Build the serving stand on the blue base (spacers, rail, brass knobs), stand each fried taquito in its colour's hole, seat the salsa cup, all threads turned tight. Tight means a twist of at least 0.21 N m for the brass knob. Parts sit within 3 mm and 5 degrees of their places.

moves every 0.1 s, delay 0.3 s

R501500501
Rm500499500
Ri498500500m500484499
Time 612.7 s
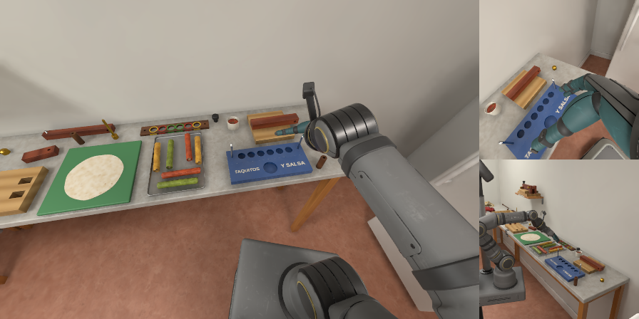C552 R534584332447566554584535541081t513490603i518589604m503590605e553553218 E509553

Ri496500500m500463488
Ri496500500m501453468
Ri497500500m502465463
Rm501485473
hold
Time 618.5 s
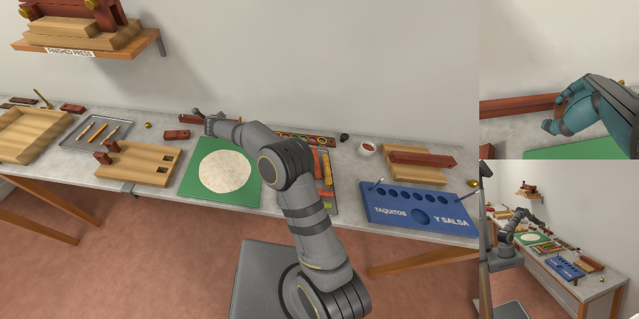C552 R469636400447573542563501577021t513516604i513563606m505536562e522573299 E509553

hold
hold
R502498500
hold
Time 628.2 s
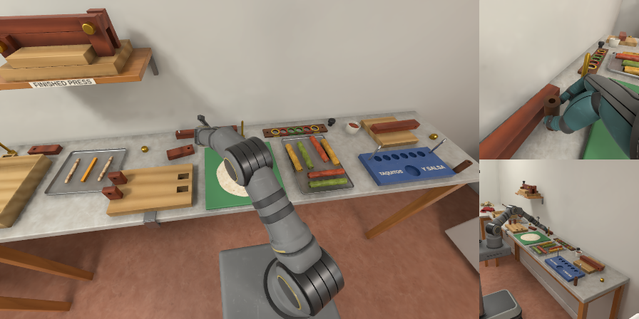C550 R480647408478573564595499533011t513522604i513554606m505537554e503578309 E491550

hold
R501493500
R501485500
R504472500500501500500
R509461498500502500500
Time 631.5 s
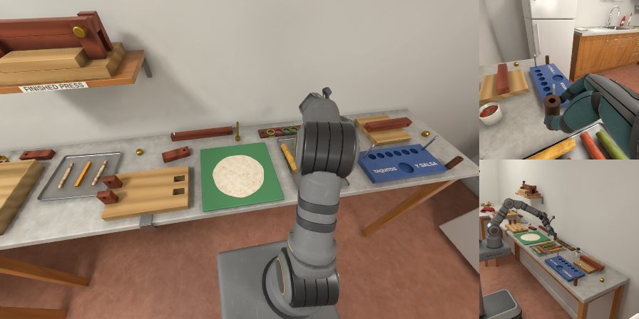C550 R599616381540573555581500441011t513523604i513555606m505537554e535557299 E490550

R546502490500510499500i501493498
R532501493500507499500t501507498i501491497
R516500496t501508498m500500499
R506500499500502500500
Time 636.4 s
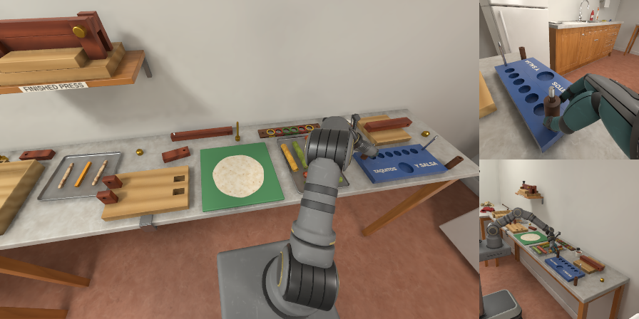C550 R629641375552573543564500423014t513521605i513557606m505537554e547574315 E490550

Rm500500504
Rm500500502
Rm500500502
hold
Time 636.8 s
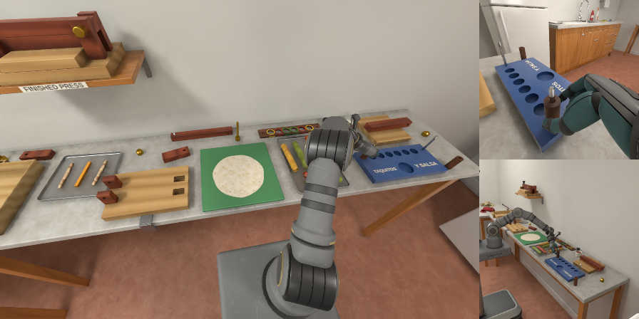C550 R629641375552573543564500423019t513518604i513561606m505537559e547574315 E490550

hold
R497496498
R494492496
R488483491
R485476487t500498500i500502500
R490466484500501500500
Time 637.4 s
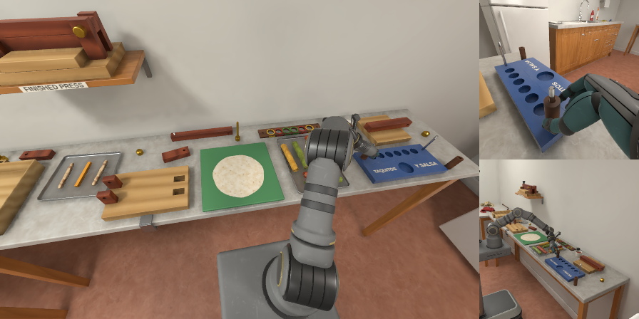C550 R629641374552573543564500423019t513518605i513561606m505537562e547574315 E490550

R501462483500502500500
R520466480500505500500
R534478476500507500500
R543496474500509500500
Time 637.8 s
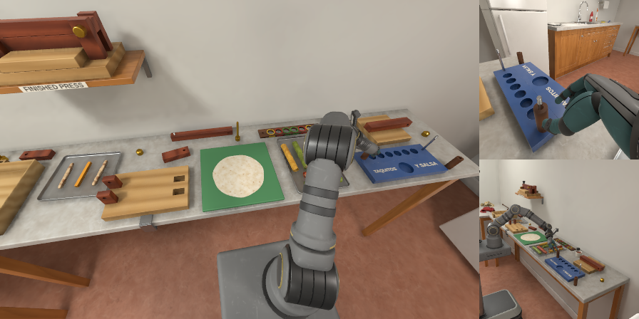C550 R624633371553573543564500423021t513517604i513563606m505537562e544567310 E490550

R542510476500508500500
R529513484
R514507492
hold
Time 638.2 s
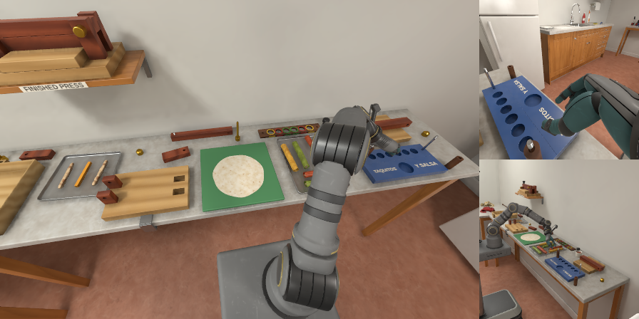C550 R634624362556573540558500418022t513516604i513563606m505537562e547564306 E490550

hold
hold
hold
hold
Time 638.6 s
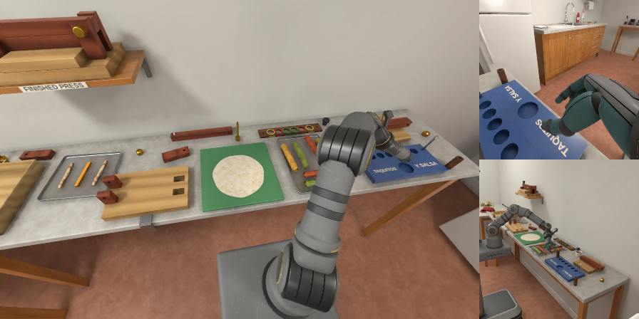C550 R642627358557573537554500416022t513516604i513563606m505537562e550566307 E490550

hold
R499501501500501500500
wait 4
B500497500
B500488500
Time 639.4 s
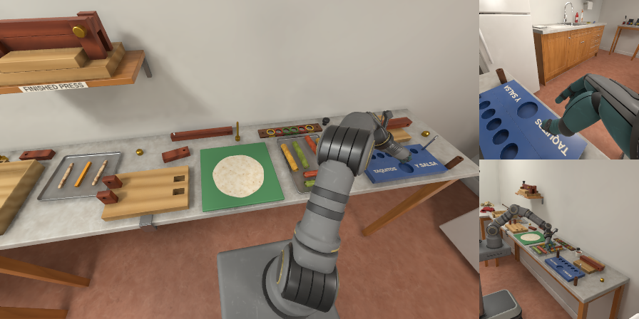C550 R642627358558573536554500416022t513516604i513563606m505537562e550567308 E490550

B499474499
B499460499
R504501500 B498449498
B498442498
B498437498
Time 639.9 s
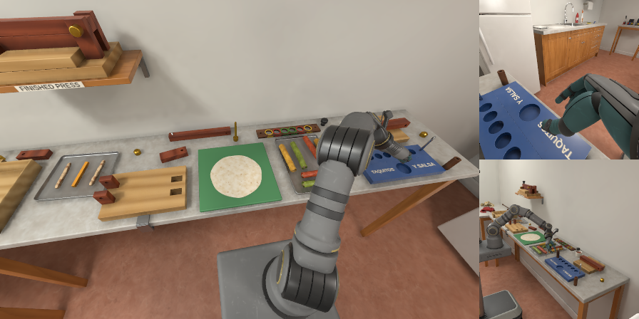C550 R642627358558573537554500416022t513516604i513563606m505537562e551567308 E490550

B498434499
B498435498
B498439498
B499447498
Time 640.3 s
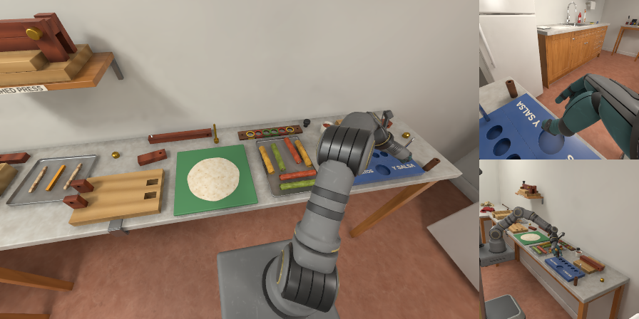C550 R642627358558573537554500416022t513516604i513563606m505537562e550567308 E490550

B499457499
B499469499
B499483500
hold
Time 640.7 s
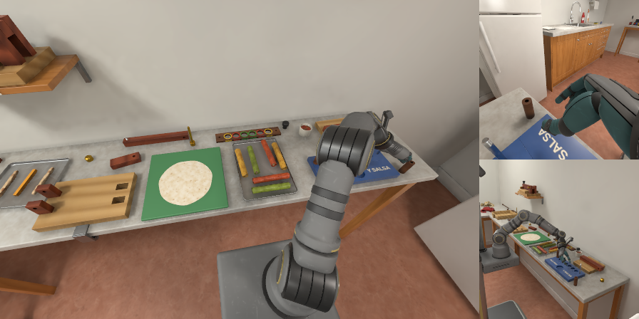C550 R642628358557573537554500416022t513516604i513563606m505537562e550567308 E490550

hold
hold
hold
hold
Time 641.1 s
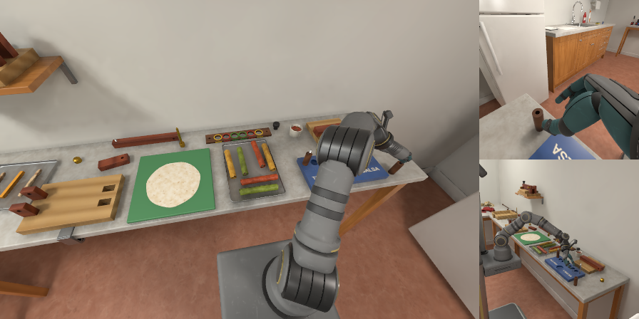C550 R641628358557573537554500416022t513516604i513563606m505537562e549567308 E490550

hold
R505509497500501500500
R511518494500502500500
R515525492500503500500
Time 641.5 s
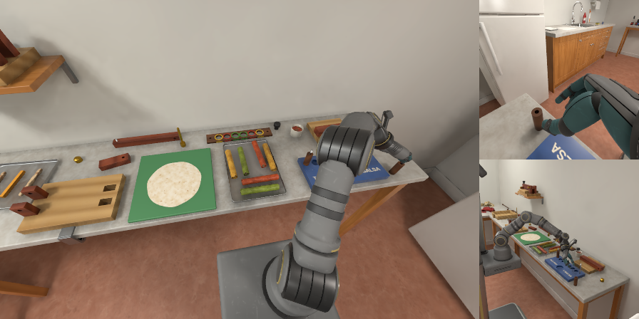C550 R642627358558573537554500416022t513516604i513563606m505537562e550567308 E490550

R514524492500503500500
R509517495
R505508497
hold
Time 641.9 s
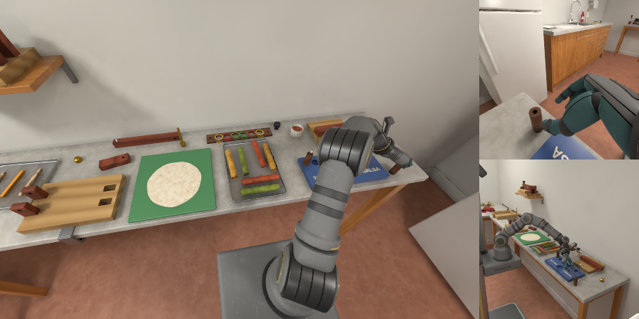C550 R645634356558573535552500414022t513516604i513563606m505537562e552569310 E490550

hold
hold
R503503502
R506508504
R511515507
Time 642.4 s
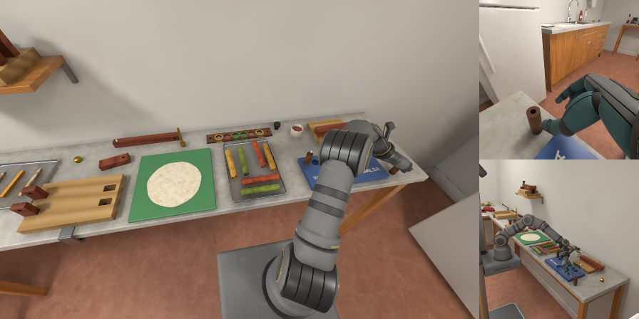C550 R647637355559573534550500414022t513516604i513563606m505537562e554572311 E490550

R514519509
R516519509
R514517509
R511513506
